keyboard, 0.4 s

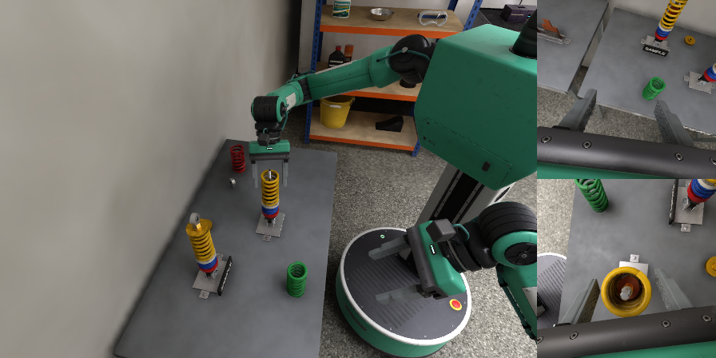R -5 619 616, 2 90 -45, -100 -1 -5, 72. L 194 508 266, -71 70 7, 10 0 100, 76. Base. Camera 1584, -1 70 71, 100 2 0

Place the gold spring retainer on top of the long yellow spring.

R> a1 r32 w30 z4
